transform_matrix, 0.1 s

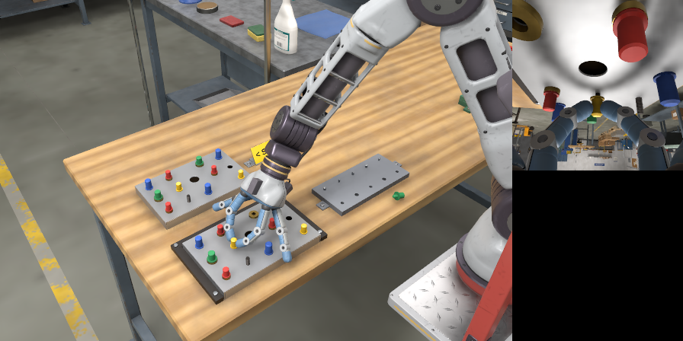R 647 389 38, -7 59 -80, -98 -18 -4, 126, tips 18 -104 128, 18 103 128, -18 10 147, -18 -13 148. Camera 73 761 757, 64 -46 -62, -59 -80 -2
matrix: 0.166 -0.983 -0.072 0.647 -0.787 -0.176 0.592 0.389 -0.595 -0.042 -0.803 0.038; gripper: 0.126; thumb: 0.018 -0.104 0.128; index: 0.018 0.103 0.128; middle: -0.018 0.010 0.147; ring: -0.018 -0.013 0.148

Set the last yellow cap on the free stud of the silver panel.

matrix: 0.166 -0.984 -0.072 0.647 -0.787 -0.176 0.592 0.389 -0.595 -0.041 -0.803 0.035; index: 0.018 0.103 0.129; middle: -0.018 0.003 0.144; ring: -0.018 -0.006 0.146
